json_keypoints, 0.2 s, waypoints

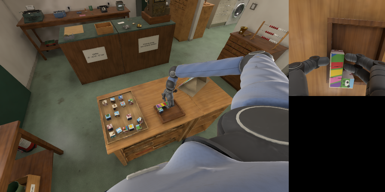R 609 -534 54, 0 1 -100, -99 10 0, 40, tips 0 -32 159, 15 31 161, -15 31 160. Base. Head -28 50. Camera 124 -46 959, 56 -30 -77, -47 -88 0
{"arm": {"points": [609.0, -534.3, 174.2, 638.4, -536.7, 54.1, 578.8, -530.5, 54.3], "thumb": [0.0, -31.7, 158.9], "index": [15.2, 30.7, 160.5], "middle": [-15.2, 30.7, 160.4]}, "base": [0.0, 0.0, 0.000], "head": [-0.488, 0.874]}

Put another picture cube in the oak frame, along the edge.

{"arm": {"points": [608.8, -534.4, 174.3, 640.6, -537.0, 54.2, 576.6, -530.4, 54.4], "thumb": [0.0, -34.2, 158.9], "index": [15.2, 32.8, 160.5], "middle": [-15.2, 32.7, 160.4]}, "head": [-0.487, 0.874]}
